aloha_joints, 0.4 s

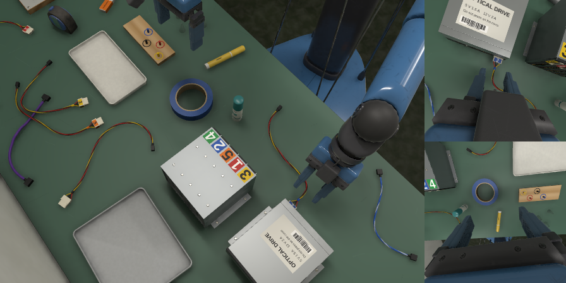R joints -3 15 101 1 -112 -168, 531 -188 225, 8 2 -100, -15 -99 -3, 94. L joints 4 13 73 10 -59 -11, 618 224 81, 46 -11 -88, -8 -99 8, 40. Torso joints 816. Base. Camera 916 204 903, -30 -24 -92, -60 80 -2
[0.076, 0.235, 1.269, 0.173, -1.032, -0.191, 0.42, -0.053, 0.270, 1.758, 0.019, -1.950, -2.929, 1.00, 0.816, 0.000, 0.000, 0.000]

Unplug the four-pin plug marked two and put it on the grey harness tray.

[0.072, 0.240, 1.234, 0.180, -0.978, -0.372, 0.42, -0.053, 0.270, 1.759, 0.019, -1.951, -2.929, 1.00, 0.816, 0.000, 0.000, 0.000]
